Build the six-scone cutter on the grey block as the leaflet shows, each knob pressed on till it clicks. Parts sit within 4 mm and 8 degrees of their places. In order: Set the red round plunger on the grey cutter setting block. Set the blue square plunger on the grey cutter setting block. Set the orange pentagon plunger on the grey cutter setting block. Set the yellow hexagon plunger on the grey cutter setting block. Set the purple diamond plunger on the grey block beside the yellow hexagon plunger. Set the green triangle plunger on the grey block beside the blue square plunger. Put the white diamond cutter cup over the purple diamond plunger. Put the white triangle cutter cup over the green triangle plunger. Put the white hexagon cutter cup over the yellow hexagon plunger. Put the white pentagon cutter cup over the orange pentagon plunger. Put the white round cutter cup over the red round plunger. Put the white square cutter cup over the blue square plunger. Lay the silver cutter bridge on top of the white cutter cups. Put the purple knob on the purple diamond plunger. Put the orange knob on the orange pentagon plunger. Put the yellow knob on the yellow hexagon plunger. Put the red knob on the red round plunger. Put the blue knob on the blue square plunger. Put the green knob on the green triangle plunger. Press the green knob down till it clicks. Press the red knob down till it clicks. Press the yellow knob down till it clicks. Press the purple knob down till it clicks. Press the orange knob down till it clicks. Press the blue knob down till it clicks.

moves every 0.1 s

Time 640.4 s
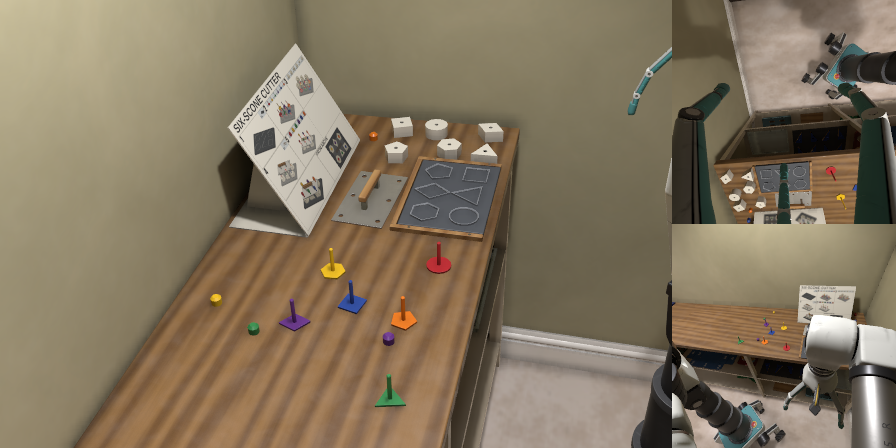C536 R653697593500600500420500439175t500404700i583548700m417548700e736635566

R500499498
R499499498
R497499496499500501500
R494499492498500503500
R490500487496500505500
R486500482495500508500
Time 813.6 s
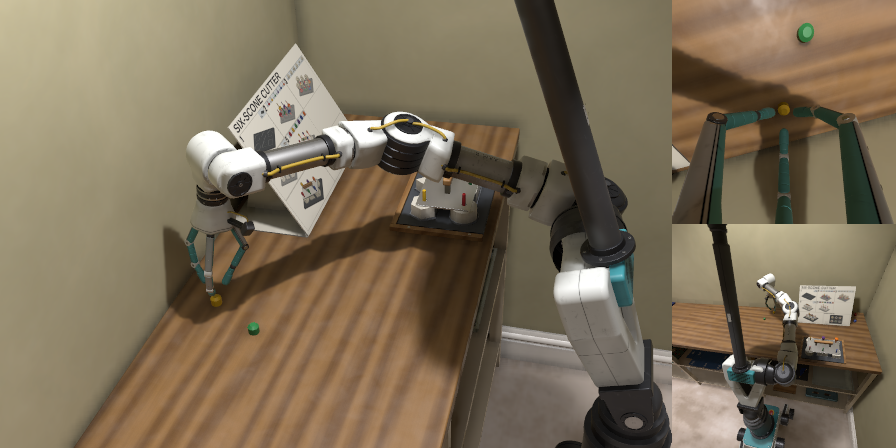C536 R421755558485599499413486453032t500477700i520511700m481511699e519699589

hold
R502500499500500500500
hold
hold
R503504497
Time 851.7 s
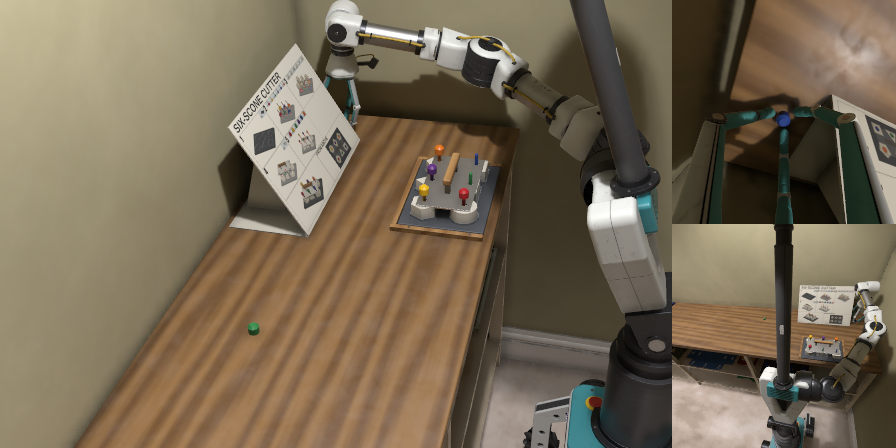C536 R484764724492600496462493408033t500478700i520511700m480511700e574708689

R502501497
hold
Rt500499500
hold
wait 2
R501499498
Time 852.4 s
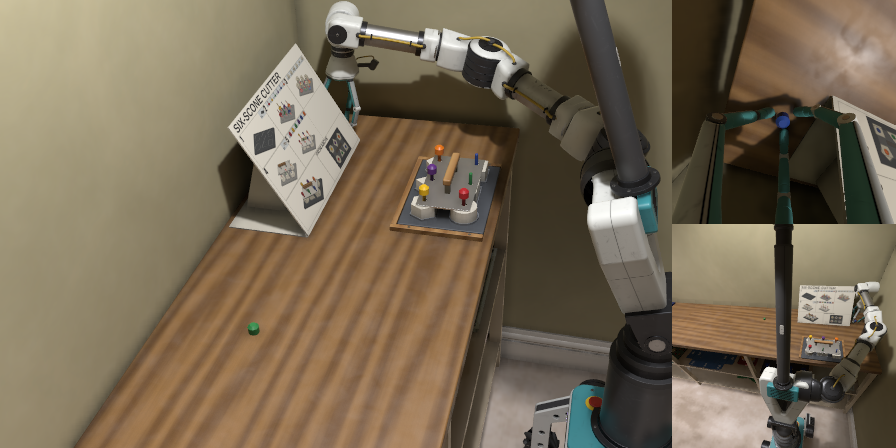C536 R485764724492600496462493408033t500477699i520511700m480511700e574708689

R501499499
hold
hold
hold
Rt500505500i495497500m505497500
hold
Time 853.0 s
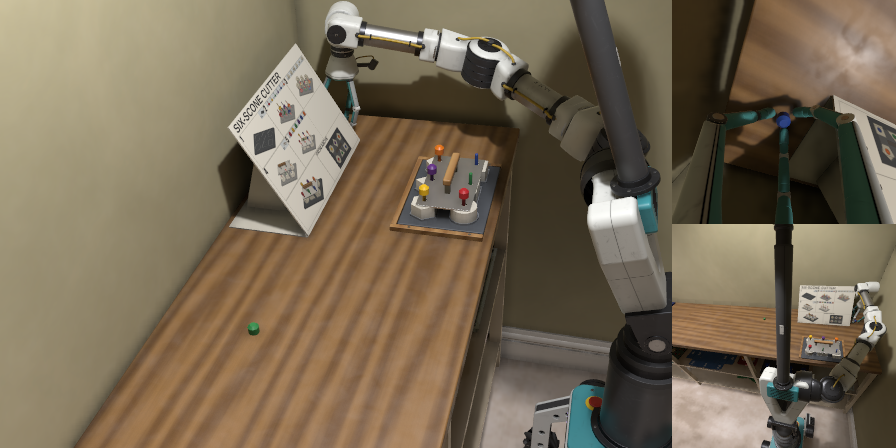C536 R484764724493600496462493408028t500480699i518510700m483510700e574708689

Rt500505500i495497500m505497500
Rt500505500i495497500m505497500
Rt500505500i495497500m505497500
Rt500501500i494497500m501500500
Rt500503499i494497498m506497498
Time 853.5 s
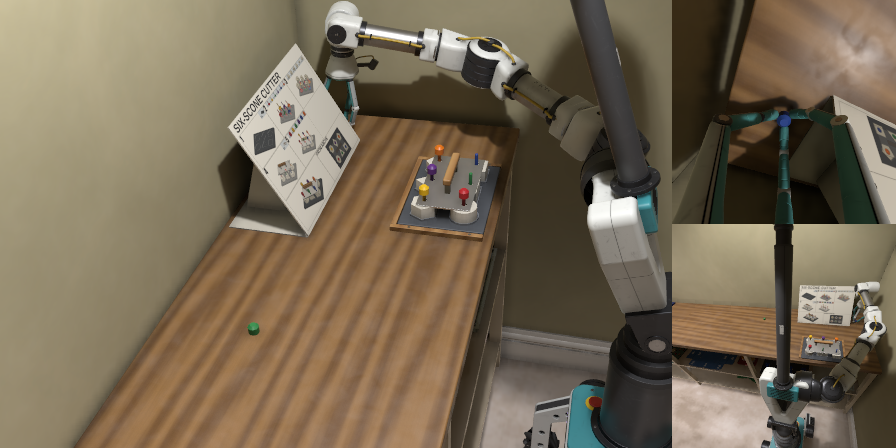C536 R484764724492600496462493408019t500483700i513507701m486508700e574708689

Rt500508497i489494495m511493495
hold
Rt500506498i493496497m509495497
R503494497
R504487497
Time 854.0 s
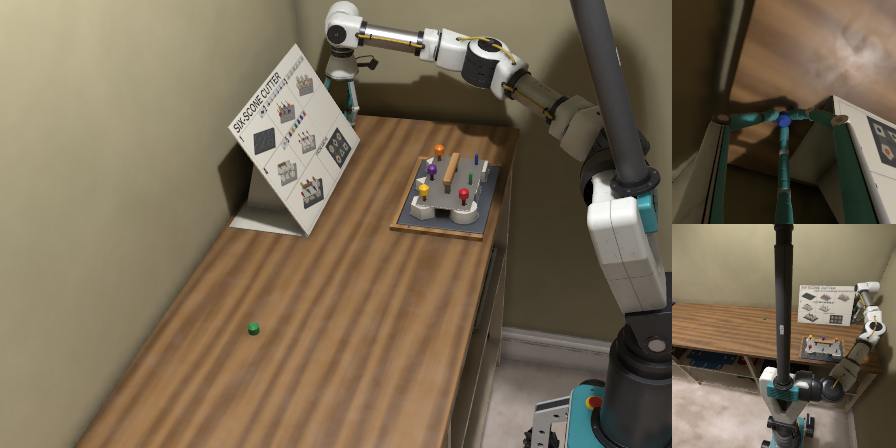C536 R485764724493600496462493408018t500484699i513507700m487508700e574708689

R510475497m508494497
R519464495e511485504
R529458494e523482511
R535456493e529483514
R538457493e529485514
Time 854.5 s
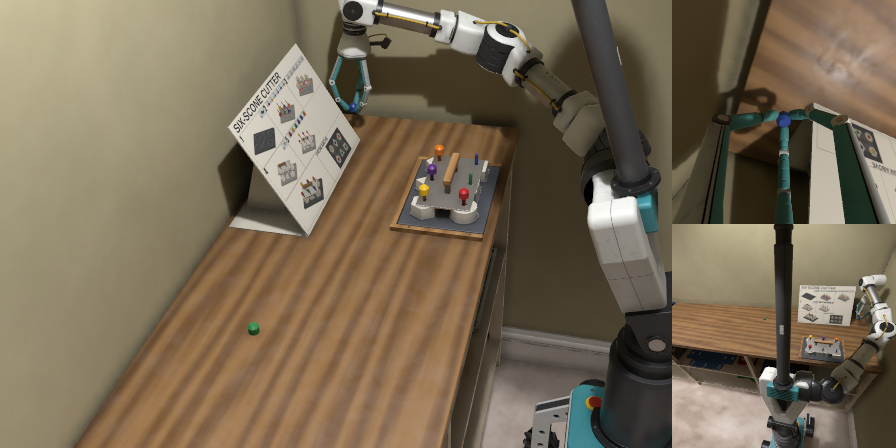C536 R494748723492600496462494408018t500484699i513507700m487507700e583701693

R537458493
R533463494t500507498i492496497m509494496
R527470495i492495497
R518480496i491495497
R509490497
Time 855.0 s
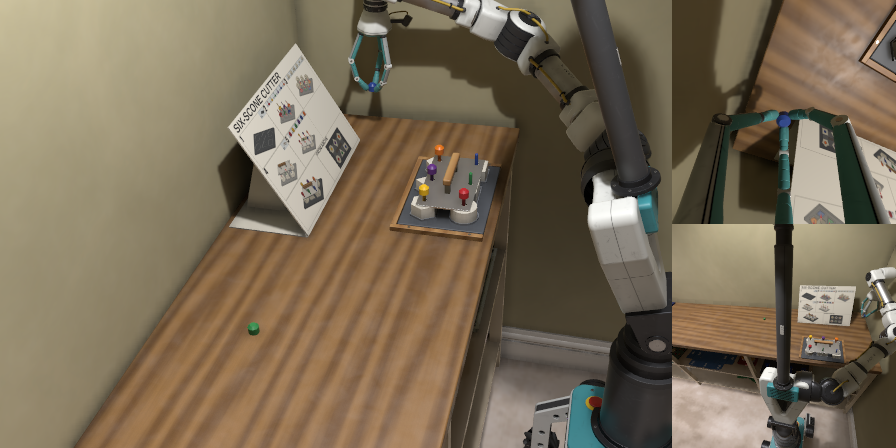C536 R507734721492600496462493408018t500484699i512507700m487507699e595696698

Rm510493497
Rm510493496
Rt500508497
Ri490495496
hold
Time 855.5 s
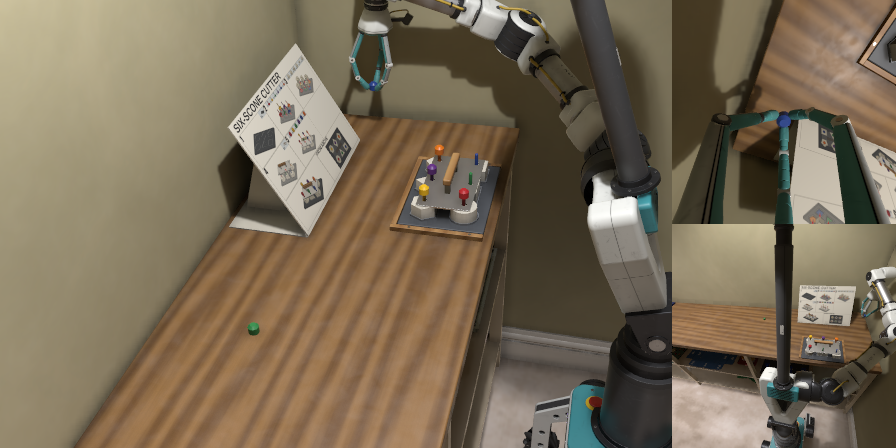C536 R507734721492600496462493408017t500484699i512507700m487507699e595696698

Ri490494496m511493496
hold
Rt500508498m512492496
hold
hold
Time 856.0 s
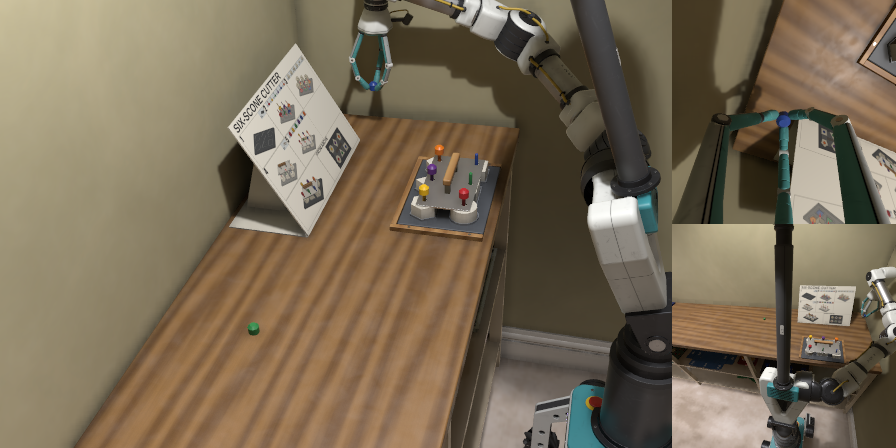C536 R507734721492600496462493408017t500484699i512507699m487507700e595696698

B500503499
B499509497
B498517495
R500496495 B496527492
B495536488
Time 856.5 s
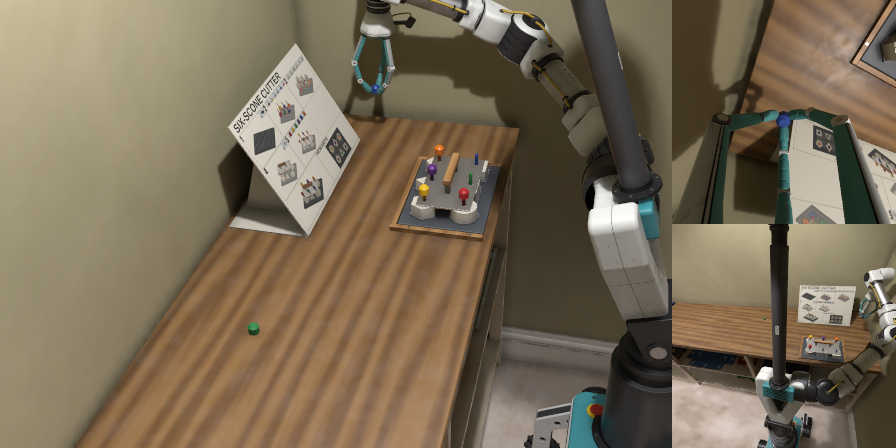C536 R509735716492600496460493408017t500484699i512507699m487507700e595696692

B495544485
B494550483
B493556482
B493560480
B493564478
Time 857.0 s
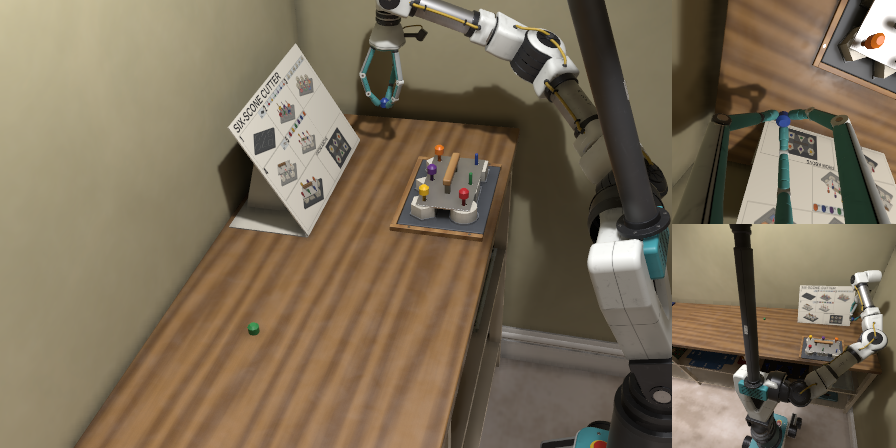C536 R513734695492600497454493411017t500484699i512507699m487507700e598696667

B493567478
B492569477
B492569477
B492568477
B493566478
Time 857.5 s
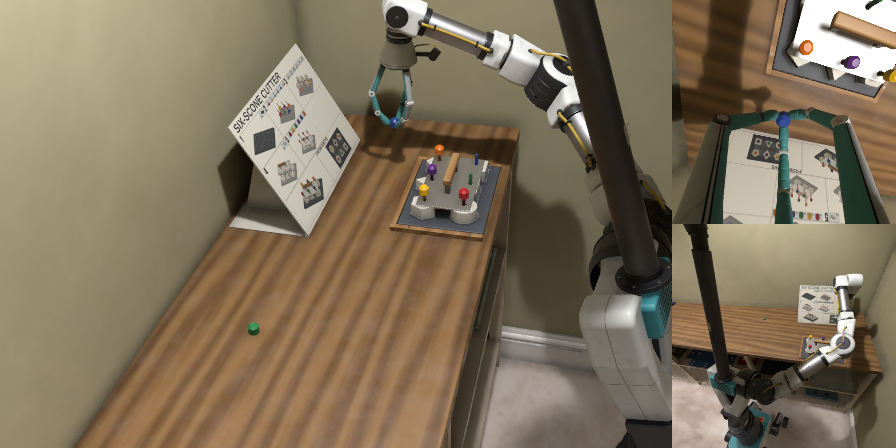C536 R518734669492600497447493416017t500484699i512507699m487507700e601696634

R501500500 B493562479
B493558481
B494552483
B495545485
B495538487
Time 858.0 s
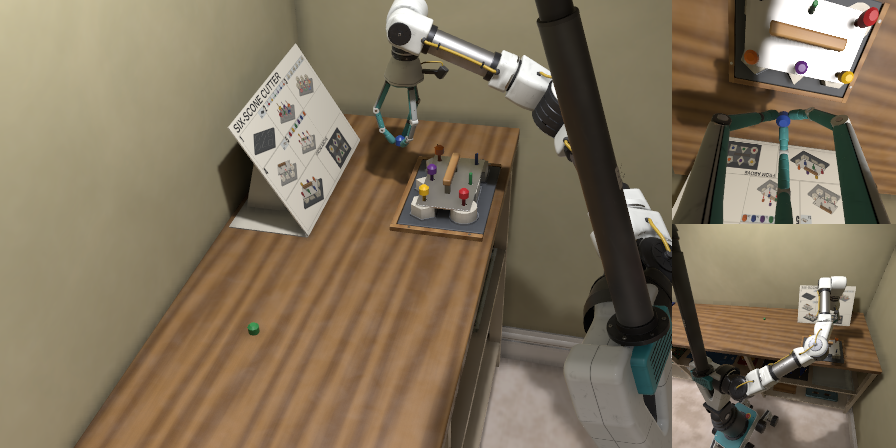C536 R520734650492600498442494419017t500484699i512507699m487507700e600696607

B496530490
B497521493
B499512496
hold
Rt499509497i491494497m512492495
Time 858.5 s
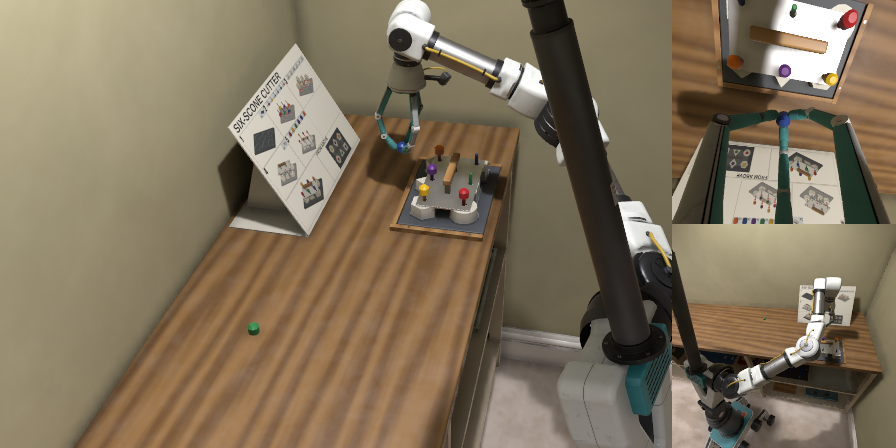C536 R520734644492600498440493421017t500484699i512507699m487507700e599696599

hold
hold
hold
hold
hold
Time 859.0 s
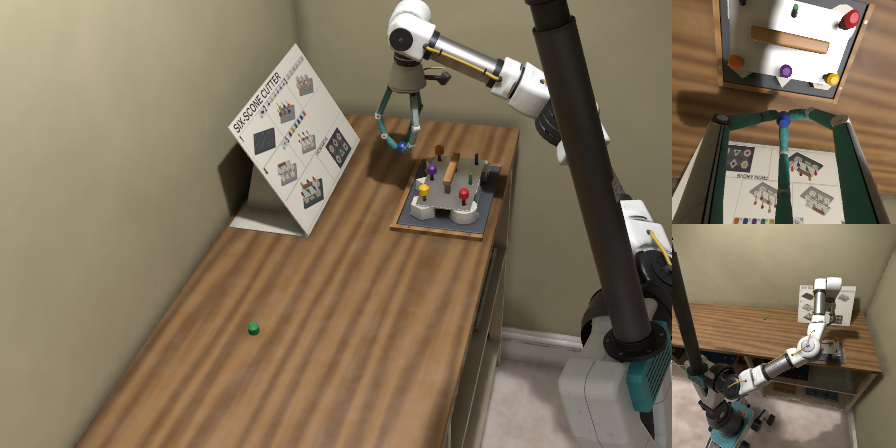C536 R520734644492600498440493420017t500484699i513506700m487507699e599696599

hold
hold
R511498500
R523498503
R541497507
R553497510
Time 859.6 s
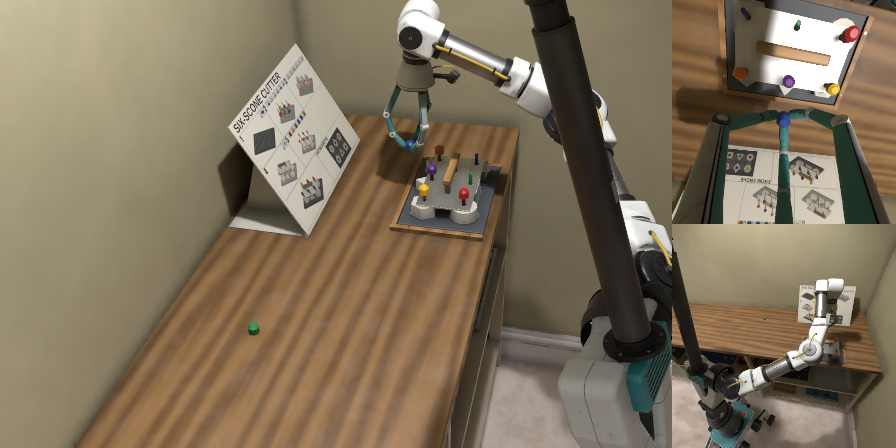C536 R525734645492600498440493420017t500484699i513506700m487507699e605697600

R559496512
R561496512e541509504
R560497511
R557498511
R549502509i491496497m511491495
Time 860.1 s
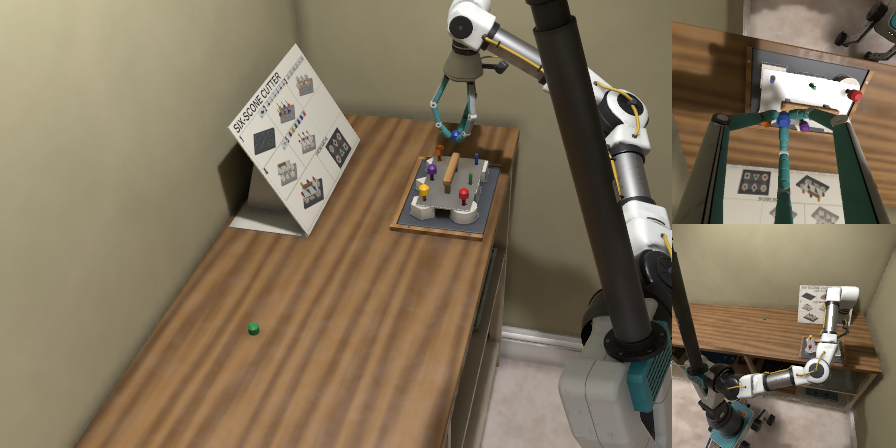C536 R554733651491600498440493420017t500484699i513506700m487507699e626703602

R539507507
R524510503
R511510500
R502507498
hold
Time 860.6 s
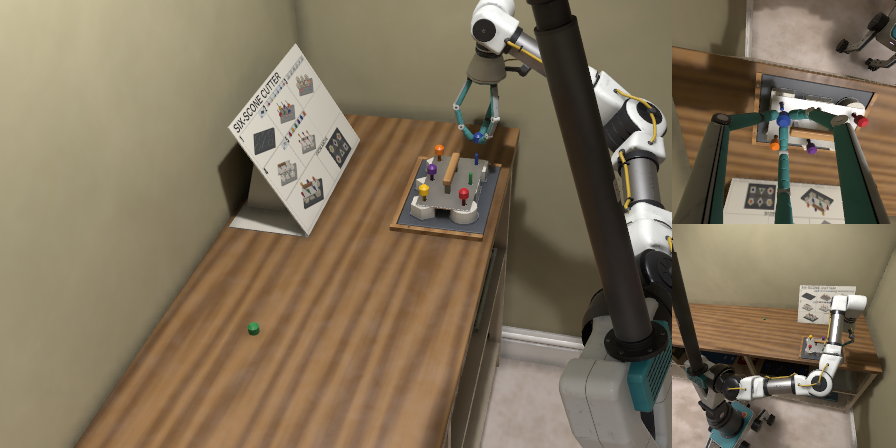C536 R564737654491600498440493420017t500484699i512507700m487507699e634708602

hold
hold
R499507499501500500500
R499514500502500499500
R500519500
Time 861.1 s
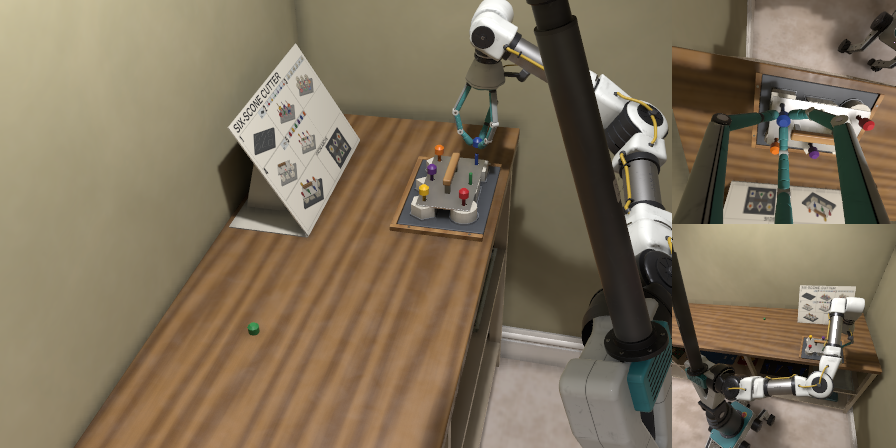C536 R564740654492600499440494420017t500484699i512507700m487507699e634709602

R500516499501500500500
R500513498
R501509498t499508498i491494497m512492495
R500507498
R500506498
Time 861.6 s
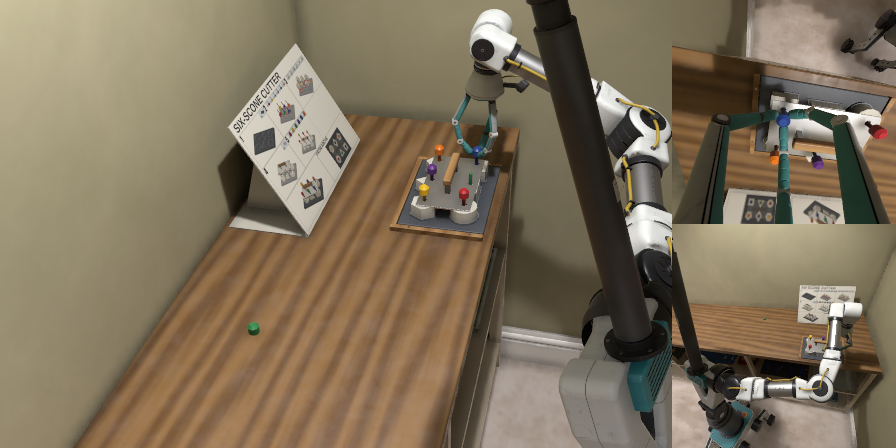C536 R564747654492600500440495420017t500484699i513506700m487507699e637712602

hold
hold
hold
hold
Rt500505499i495497499m506496498
Rt500501500i500500501m500500501
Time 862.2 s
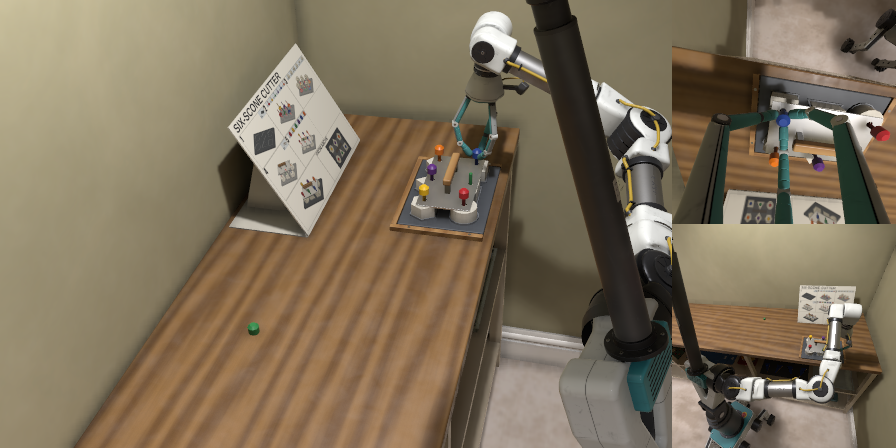C536 R564748654492600500440495420018t500484699i513506700m487507699e637713602

Rt500499500i501500500m499500500
Rt500498500i501501500m499500500
Rt500498500i502501499m498501499
Rt500497499i502501499m498501499
Rt500495500i506504500m495503500
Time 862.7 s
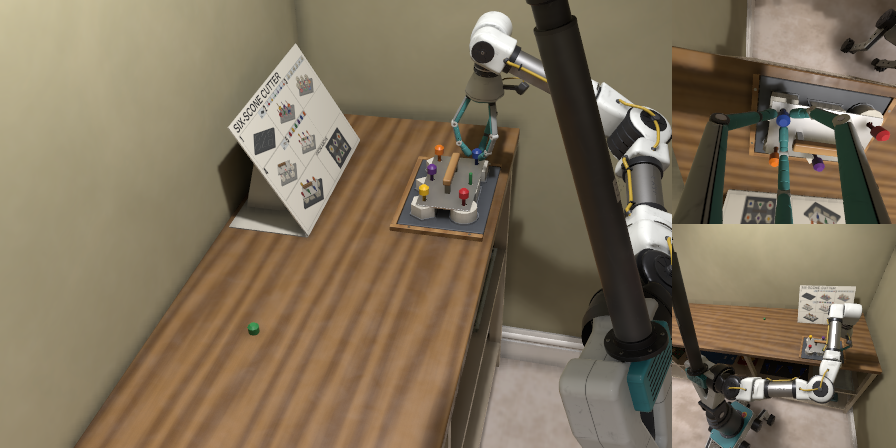C536 R564748654492600500440495420023t500481699i515508700m485508699e637713602

Rt500497500i505503500
hold
Ri501501500m499501500
R501492498
R502481498t500499500e494490499
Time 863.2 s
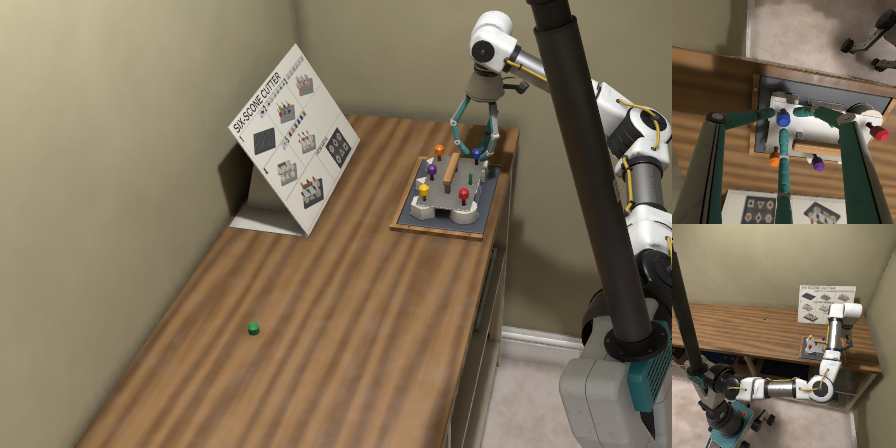C536 R564747654492600500440495420033t500478699i520511700m480511699e637712602

R494472490500502500500
R480470477500505500500
R465478463500508499500
R456489456499510499500
R453497453499511499500e479488500
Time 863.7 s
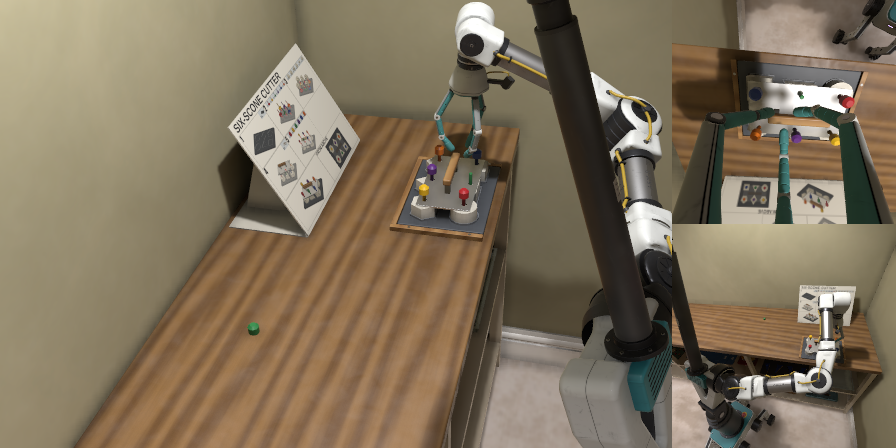C536 R552738642493600500432495427033t500477699i520511700m480511699e631706602

R453501452499510499500
R453502452499510499500
R453503452499510500500
R452503453499510500500e470488498
R453502453499510500500
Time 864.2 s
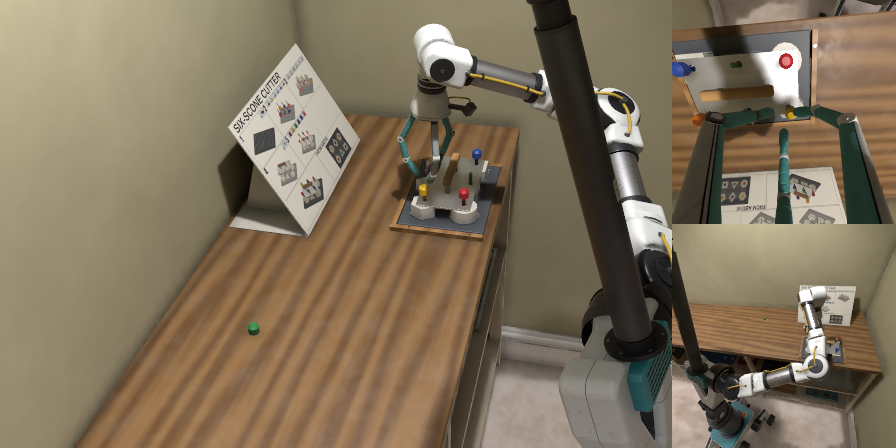C536 R530740621495600500421496439033t500477699i520511700m480511699e620701602

R453502452499510499500
R453503453499510499500
R452503453499510500500e460487492
R453503453499510500500
R453502453500510500500
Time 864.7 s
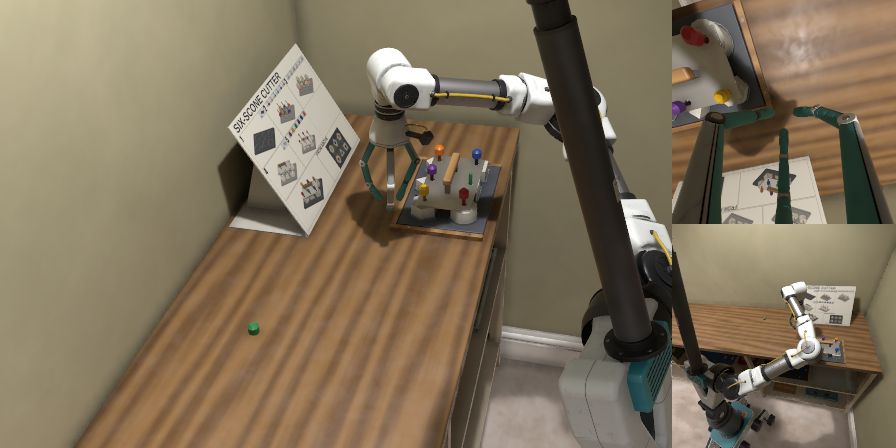C536 R509741600496600500412497452033t500477699i520511700m480511699e602694598

R453503453500510500500
R452503453500510500500e453490483
R453503452499511500500e453490480
R453502452499511500500e451491477
R453503453499510500500e451494475
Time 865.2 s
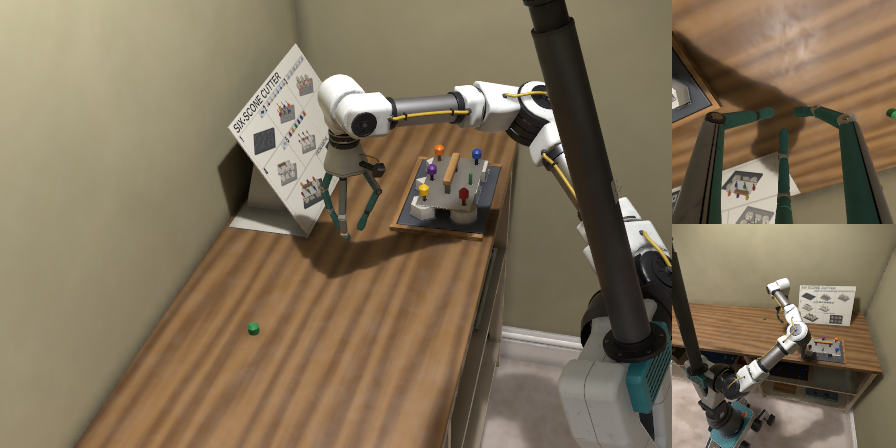C536 R487743579497600500405498467033t500477699i520511700m480511699e581689590

R453502454500510500500e449496472
R454502453500510500500e449496468
R453503452500510500500e449499465
R452504453500510500500e451502461
R453502453500510500500e450503457
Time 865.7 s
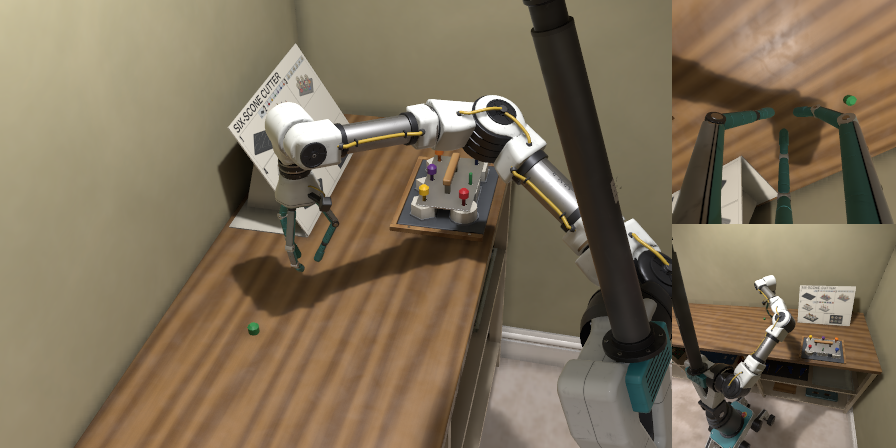C536 R466745559499600500402499483033t500477699i520511700m480511699e559686574

R453504453500510499500e450507451
R453505454500510499500e451512447
R454506454500510500500e452516443
R460510458500509500500e458519444
R468518467500506500500e467521454
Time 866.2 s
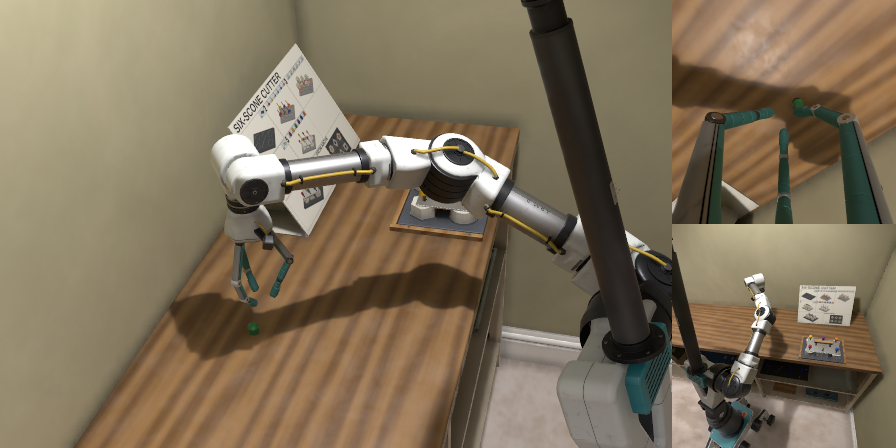C536 R445749539501600500400501498033t500477699i520511700m480511699e538691550

R479521479e479519471
R491519489501501501500
R498513496
R501507499
hold
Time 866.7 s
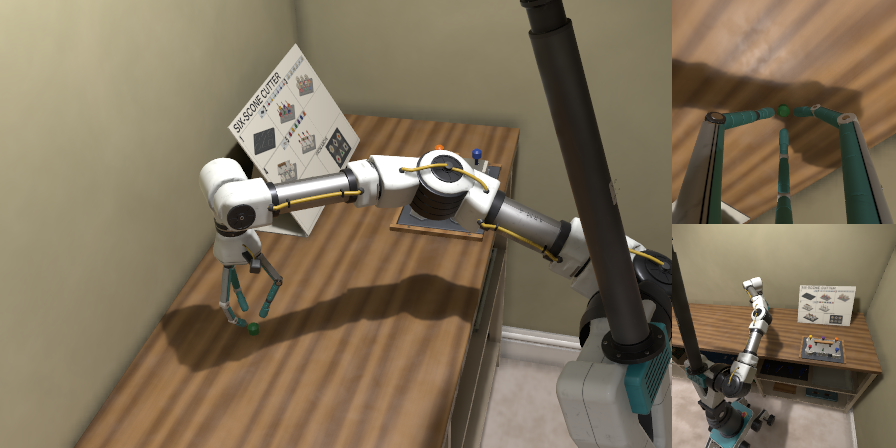C536 R441756535500600500400500499033t500477699i520511700m480511699e533695544

hold
hold
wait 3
R502499499
hold
hold
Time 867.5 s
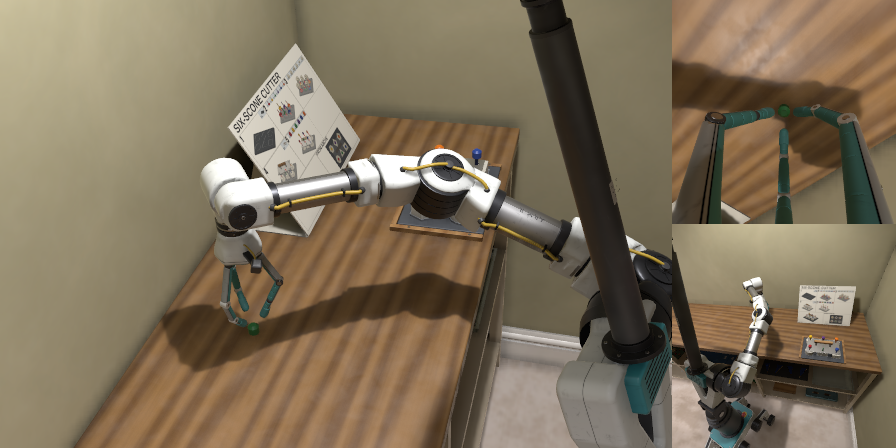C536 R442756535500600500400500499033t500477699i520511700m480511699e533695545

hold
R502505498
R503511497
R503517497
R502518498
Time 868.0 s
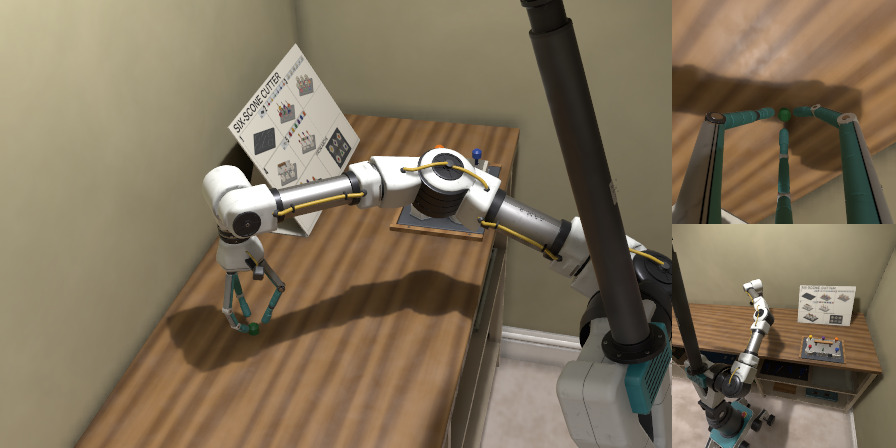C536 R442760535500600500400500499033t500477699i520511700m480511699e534696547

R501516499
R501512498
R501506498
hold
hold
Rt500502500i497499500m502499500
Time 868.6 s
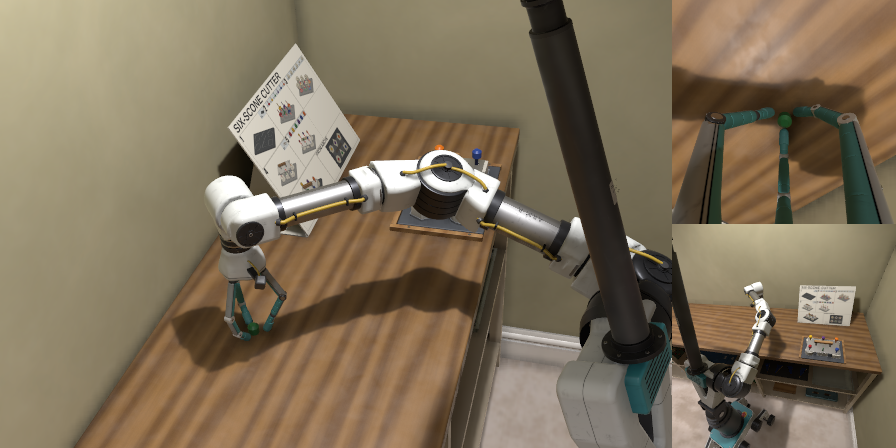C536 R442764535500600500400500499033t500477699i520511700m480511699e534698549

Rt500504500i495498500m504498500
Rt500504500i495497500m504498500
Rt500504500i495497500m504498500
Rt500504500i495497500m504498500
Rt500504500i495497500m504498500
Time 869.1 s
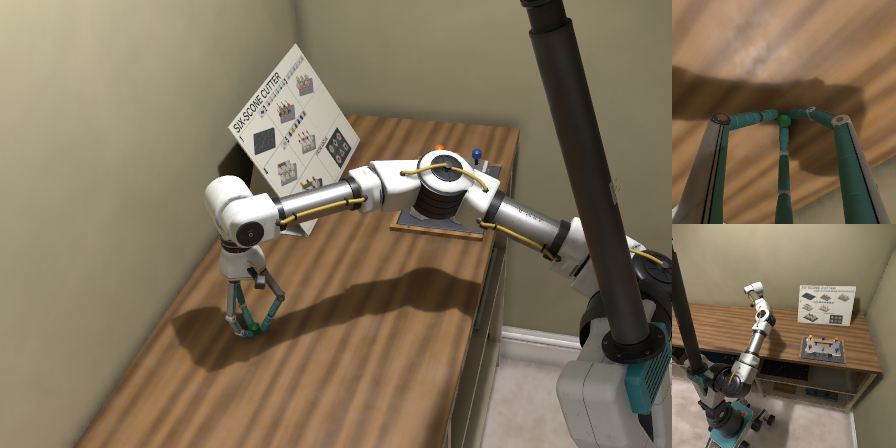C536 R442764535500600500400500499020t500483699i513507700m485508700e534698549

Rt500504501i499500500m501500500
Rt500501500i496498499m503498499
Rt500505498i490495496m509495497
Rt500508496i486492494m513492495
R501497499i488493495m513493495
R504489502500501500500
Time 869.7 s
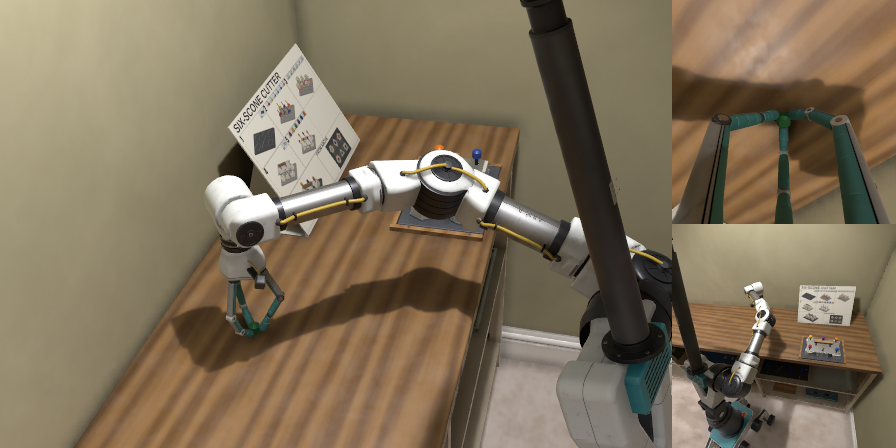C536 R442764535500600500400500499017t500485699i512506699m486507699e534698549

R510480507e507491505
R525477519500502500500m512494496e520485524
R539479531500502500500e534483542
R548484539499503500500e542484550
R551487542499503500500
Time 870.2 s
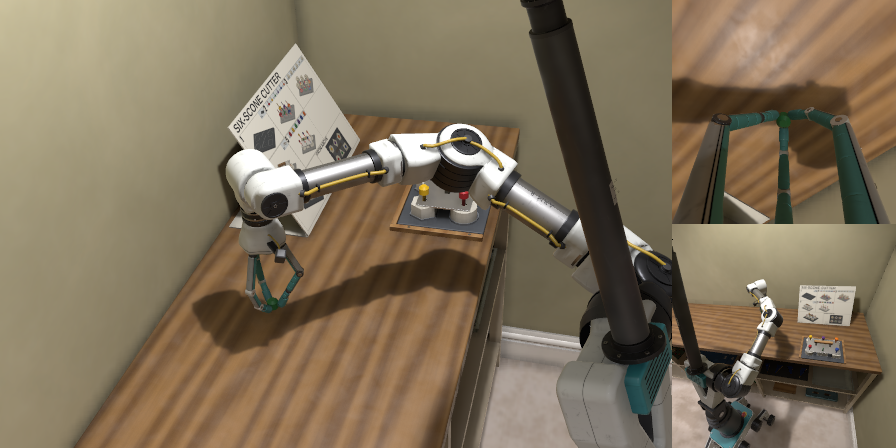C536 R454756545500600500400500502017t500485699i512506699m486508699e545691562

R551488541500504500500
R551488541500504499500
R551488541500503499500e546494535
R550488541500503499500
R551487541500503499500
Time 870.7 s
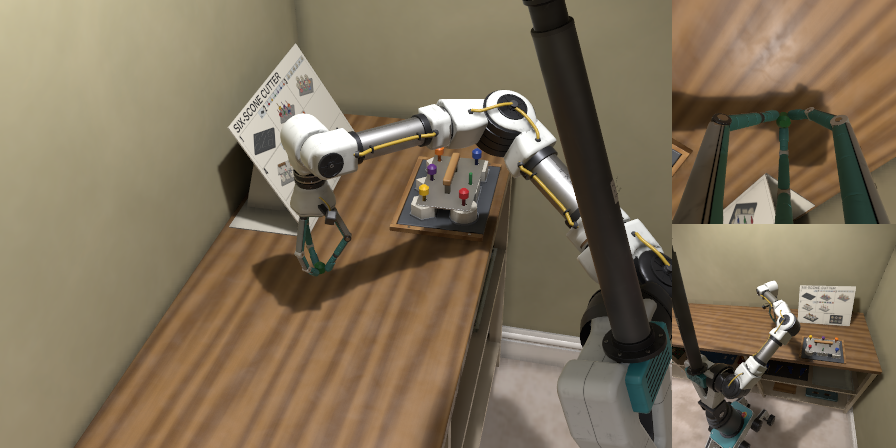C536 R476751565499600500400499508017t500485699i512506699m486508699e568687581

R551488540500503499500
R550489541500503499500e549504525
R550488541500503499500e549503521
R551487541500504499500i488495496e547504518
R551488541500504499500e546508517
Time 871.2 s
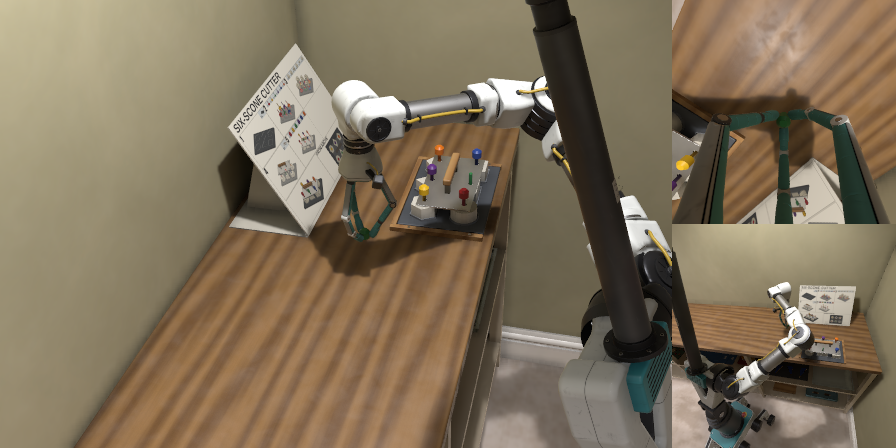C536 R499746584499600499401499513017t500485699i512506699m486508699e591687592

R550488541500504499500e545510515
R550487541501503500500e545511513
R551487540501503500500e542512511
R550488541501503499500e541514509
R550488541500503499500e537513507
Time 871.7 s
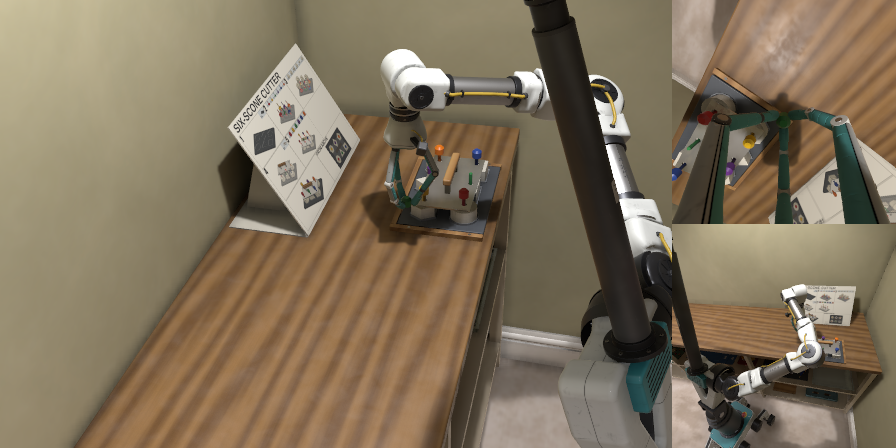C536 R522742603499600500402499518017t500485698i512507699m486508699e612692598

R550487541500503499500e536513505
R550487541500504499500
R550488541501504499500
R550488541501503499500
R549489539501503500500
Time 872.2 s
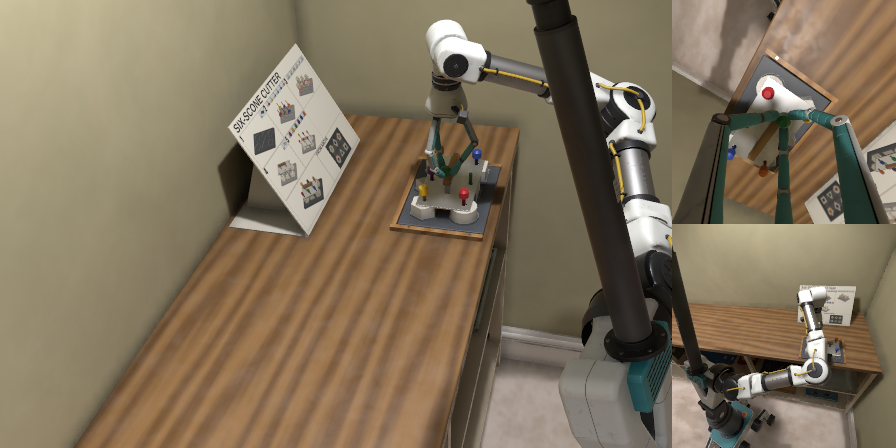C536 R545737623500600499403500523017t500485698i512507699m486508699e628698600

R543494535e521512501
R535500528500502499500e517511500
R522506517e511508500
R511510507
R503508500
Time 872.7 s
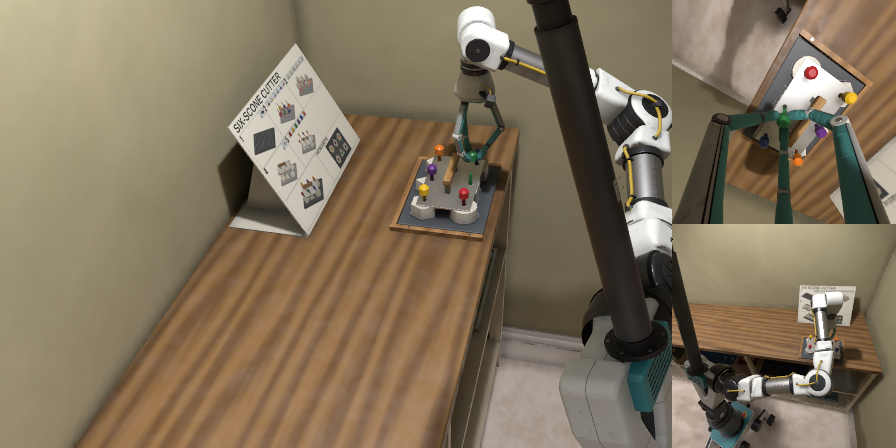C536 R559738634500600499403500526017t500485698i512507699m486508699e636703600

R500503498501500500500
hold
hold
hold
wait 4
R498502498501500499500
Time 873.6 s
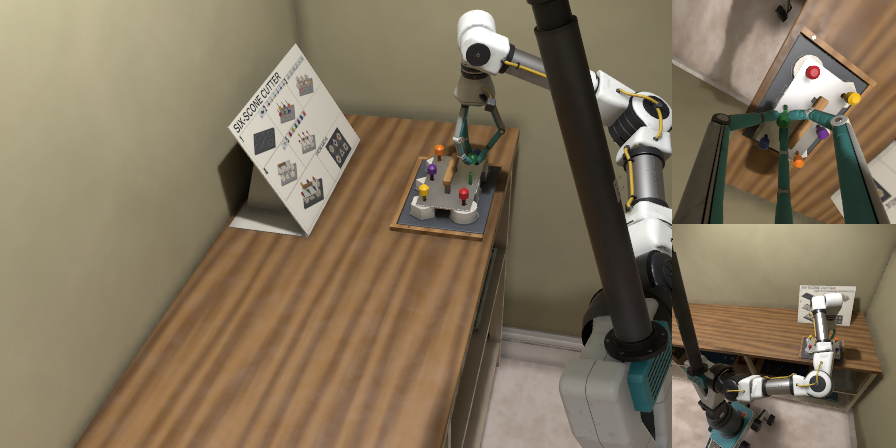C536 R559739634500600500403500526017t500485698i512507699m486508699e636704600

R497505498501500498500
R496508498501500497500t500507498m513494495
R498508498
R499510498
R501512498
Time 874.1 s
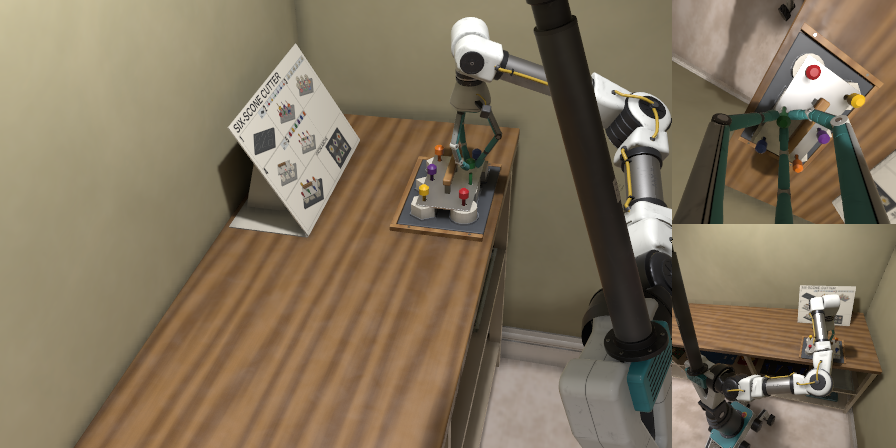C536 R558742634503600501403502526017t500485699i512507699m487508699e635704601

R501512498
R501509498
R500507498
R500506498
hold
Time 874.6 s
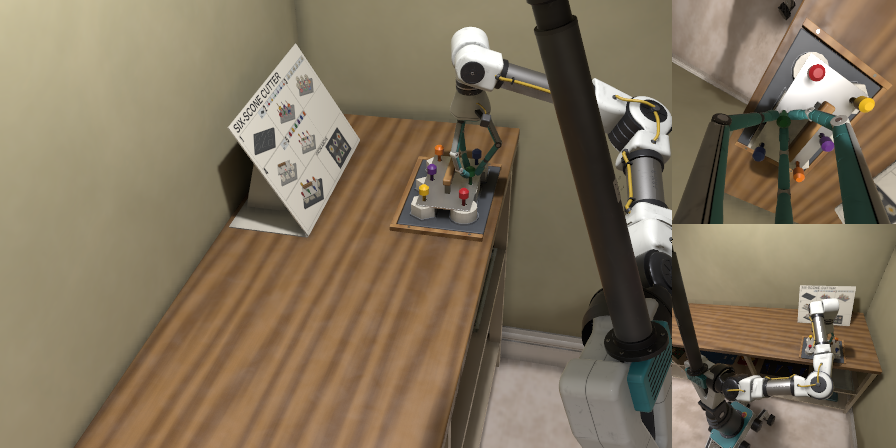C536 R558747634503600501403502526017t500485699i512507699m487508699e636707601

hold
hold
Rt500505498i491496497m510495496
Rt500502500i497499499m503498499
Rt500499500i501500500m499500500
Rt500499500i501501500m499501500
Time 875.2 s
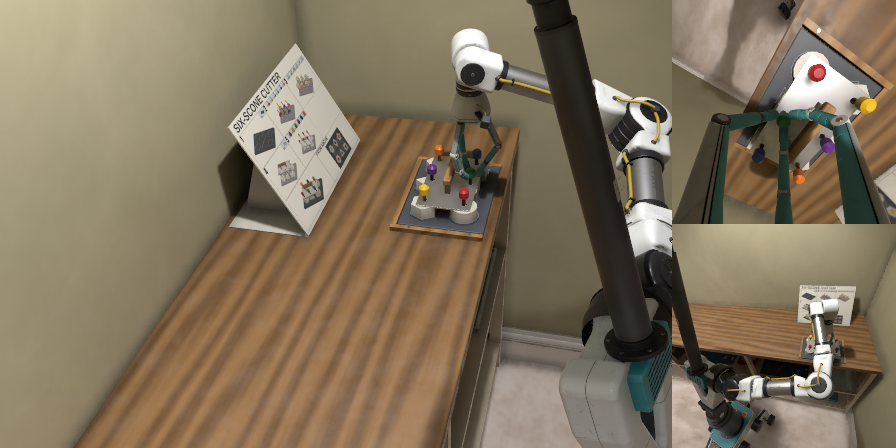C536 R558748634503600501403502526019t500484699i513507700m485508699e636707601

Rt500498500i501501500m499501500
Rt500498500i502501500m498501500
Rt500496500i503502500m497502500
Rt500498500i505503500
Rt500498500
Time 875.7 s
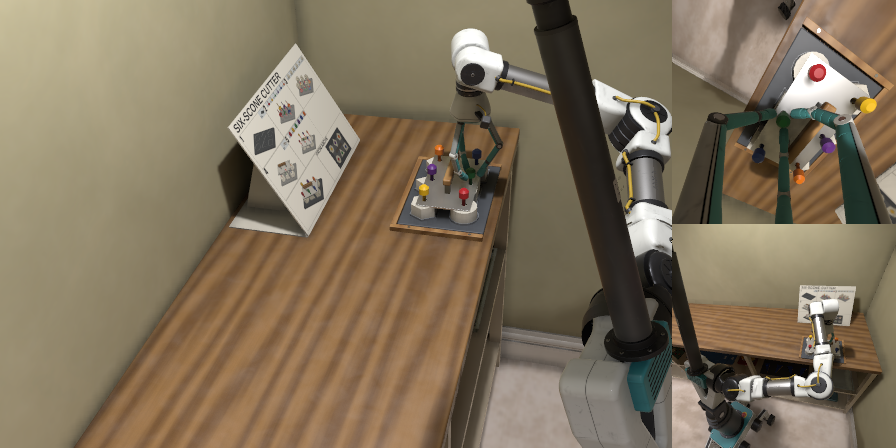C536 R558748634503600501403502526027t500480699i517510700m482510700e636707601

hold
R500498499t500498501
R500492499
R500485498
R500480498500500501500
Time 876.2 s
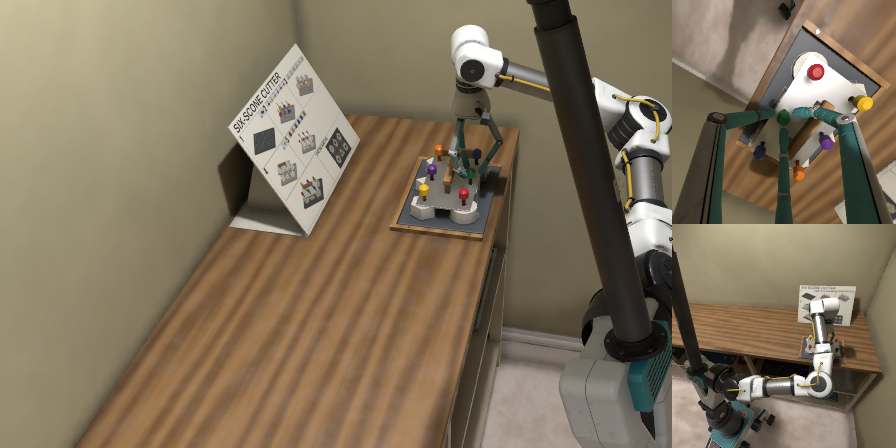C536 R558745634503600501403502526031t500478700i519511700m482511700e636706601

R501479499
R501483500499500502500
R501487499499500502500
hold
R501496499500500501500
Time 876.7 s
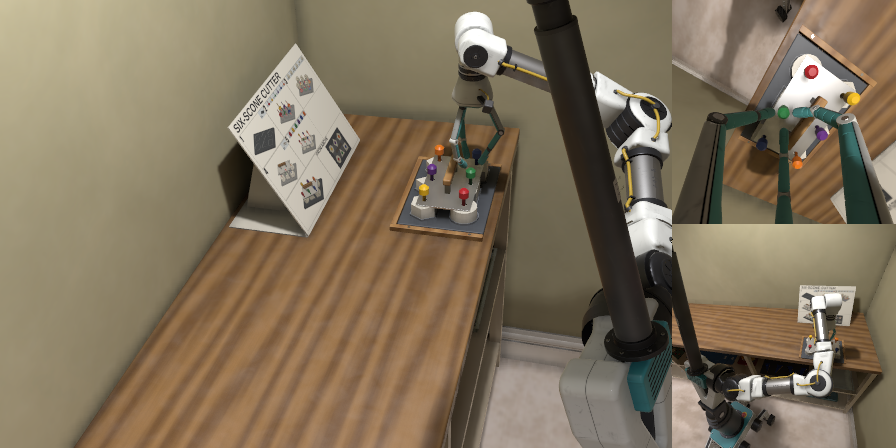C536 R558740634500600500403500526031t500478700i519511700m482511700e635704601

hold
hold
hold
Rt500501500
Rt500517501i497499503m502499503
Rt500542501i493500509m505497509
